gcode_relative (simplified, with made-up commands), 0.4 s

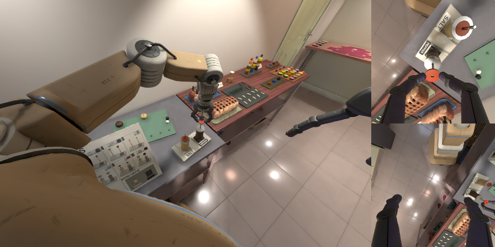R 375 -167 438, 0 0 -100, 0 100 0, 126, tips 0 -74 146, 0 74 147. L 518 193 193, 13 6 -99, -35 94 1, 25, tips 0 20 146, 0 -22 146. Base. Head 30 48. Camera 85 39 678, 58 33 -75, 50 -87 0

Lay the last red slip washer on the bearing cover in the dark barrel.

T2 G91 G1 X1.1 Y1.1 Z-2.9 A-0.7 B0.2 C0.0 S10.4
